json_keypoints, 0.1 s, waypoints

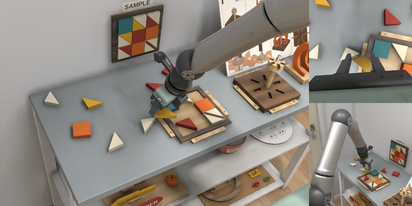R 525 239 58, 34 11 -94, 28 -96 -1, 46. Camera -87 681 823, 58 -40 -70, -50 -86 8
{"arm": {"points": [484.5, 226.4, 170.7, 515.6, 271.1, 58.7, 533.9, 207.2, 58.0]}}

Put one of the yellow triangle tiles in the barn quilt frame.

{"arm": {"points": [488.3, 185.7, 165.8, 530.0, 217.2, 53.7, 531.1, 156.9, 53.3]}}
